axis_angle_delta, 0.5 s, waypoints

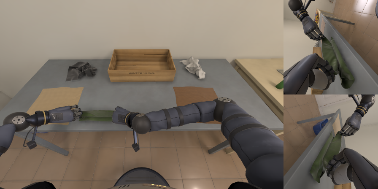R 426 102 75, 64 -1 -77, 5 100 2, 0, tips 16 45 121, 21 56 125, 4 53 123, -13 51 122, -27 54 109. L 434 355 77, 65 -3 -76, -2 100 -6, 0, tips 16 -44 122, 21 -58 126, 4 -54 124, -12 -51 122, -28 -54 109. Base. Head 0 50. Camera 127 0 615, 64 0 -77, 0 -100 0

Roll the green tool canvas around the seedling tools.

right position: -1.8 0.0 -4.2; rotation: -0.03 -1.00 -0.01 7.0; gripper: 0.0; thumb: 0.1 0.7 -0.3; index: 0.0 -0.8 -0.3; middle: 0.0 -0.1 0.0; ring: 0.0 0.1 0.0; little: 0.0 0.0 0.0
left position: -1.8 0.1 -4.2; rotation: 0.06 -1.00 0.08 6.2; thumb: 0.1 -1.0 -0.4; index: -0.1 1.0 -0.3; middle: 0.0 0.2 -0.1; ring: 0.0 0.0 0.0; little: 0.0 0.0 0.0
base: 0.0 0.0 0.0
